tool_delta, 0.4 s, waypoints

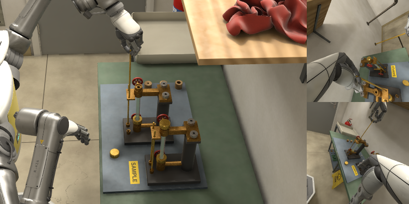R -219 1175 1027, 0 100 0, 70 0 71, 104, tips 9 -10 133, 25 112 135, 7 113 135, -11 113 131. L -25 1032 1348, 17 98 6, -71 8 70, 0, tips 18 -42 122, 19 -60 123, 7 -47 71, -11 -42 66. Base. Camera 1472, 3 68 73, 100 -5 0

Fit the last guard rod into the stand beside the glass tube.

R500500500t500500500i500500500 L501501509t501495498i501505497m500500500r500500500 B500500500
